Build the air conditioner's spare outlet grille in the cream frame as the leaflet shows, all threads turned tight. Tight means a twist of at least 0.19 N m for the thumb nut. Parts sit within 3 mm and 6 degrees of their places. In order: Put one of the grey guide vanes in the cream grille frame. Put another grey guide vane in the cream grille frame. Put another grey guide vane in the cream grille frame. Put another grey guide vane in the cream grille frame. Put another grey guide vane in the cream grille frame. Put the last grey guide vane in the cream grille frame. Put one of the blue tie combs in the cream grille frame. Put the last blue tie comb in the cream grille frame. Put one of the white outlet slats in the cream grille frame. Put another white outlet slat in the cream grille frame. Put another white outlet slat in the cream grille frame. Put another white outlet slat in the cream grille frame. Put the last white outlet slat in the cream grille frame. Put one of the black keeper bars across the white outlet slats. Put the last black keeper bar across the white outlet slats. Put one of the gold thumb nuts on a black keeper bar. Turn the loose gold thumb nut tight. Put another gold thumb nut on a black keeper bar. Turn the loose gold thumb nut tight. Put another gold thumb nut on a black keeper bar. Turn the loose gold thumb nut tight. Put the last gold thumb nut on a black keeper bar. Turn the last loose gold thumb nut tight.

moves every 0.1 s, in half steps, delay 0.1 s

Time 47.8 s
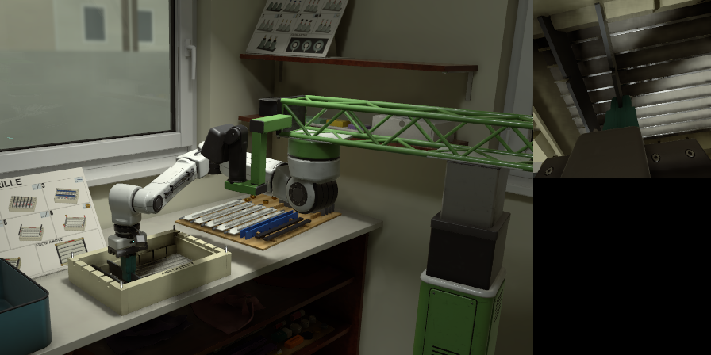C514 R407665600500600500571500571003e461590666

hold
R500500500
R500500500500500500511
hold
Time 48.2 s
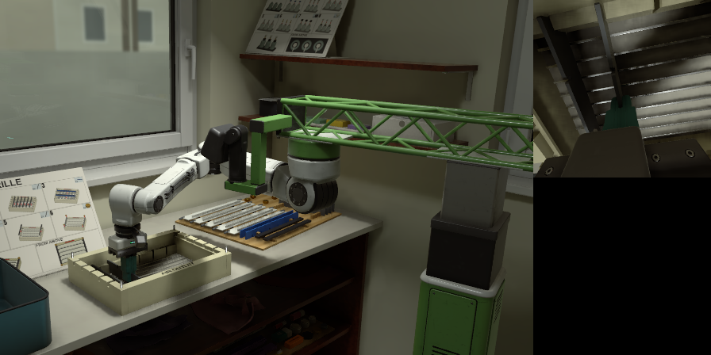C514 R408665600500600501571500571003e461590666

hold
hold
hold
hold
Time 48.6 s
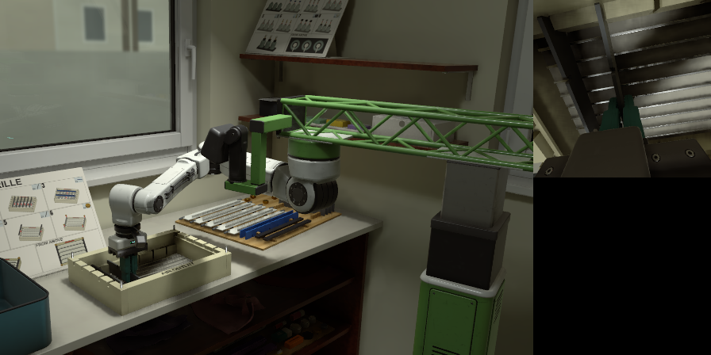C514 R408665600500600500571500571014e461590666

hold
hold
hold
hold
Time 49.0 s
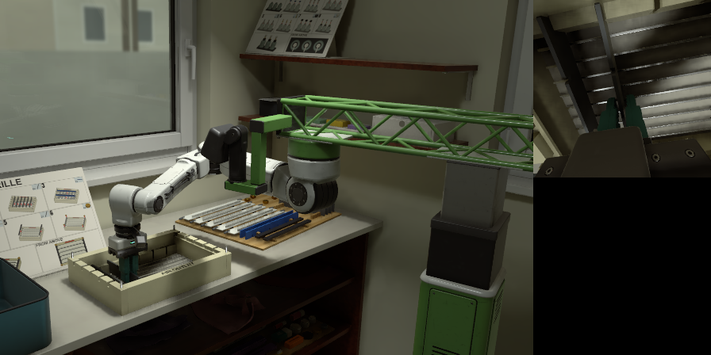C514 R408665600500600500571500571014e461590666

hold
hold
hold
hold
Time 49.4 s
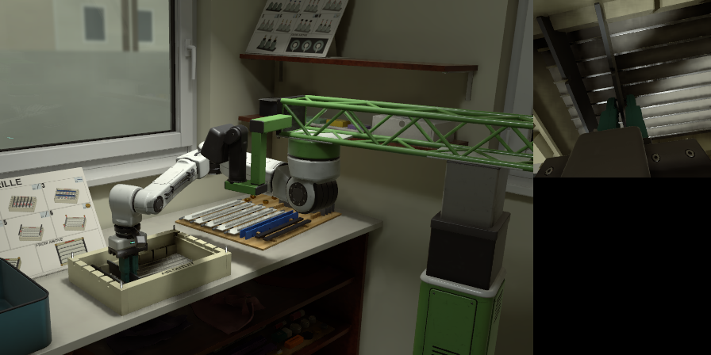C514 R408665600500600500571500571014e461590666

hold
hold
R500480500
R502458501
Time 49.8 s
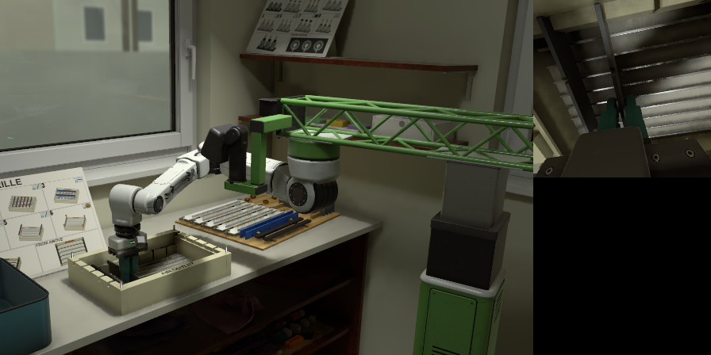C514 R408664600500600500571500571014e461590666

R507442508e512462507
R514438518e522456515
R532440543
R549448570
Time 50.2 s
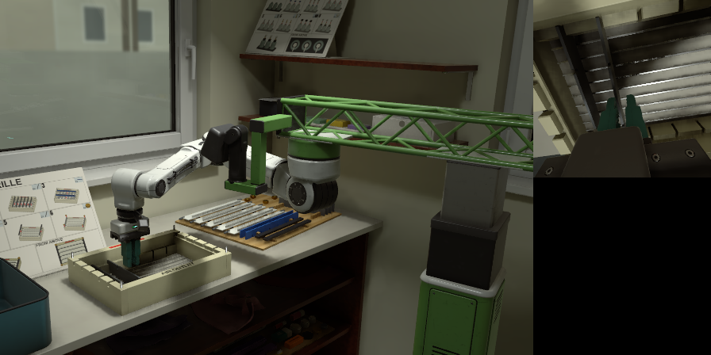C514 R410652603500600500571500571014e463583667

R563462585
R566474591498502499500e593478566
R568486595e598484563
R568490595e601492557
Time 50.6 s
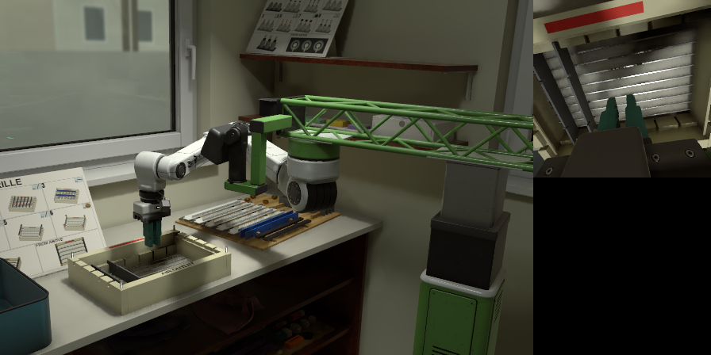C514 R422645621499600500571500570014e480577681

R569494593e604496549
R568496595e609496543
R568498595
R568500595
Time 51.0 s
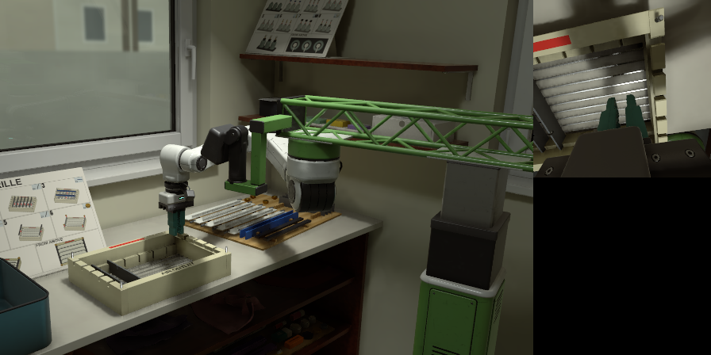C514 R437644641500600500571501570014e503576692

R569504593
R569504593e610502513
R569506593501498498500
R569506593
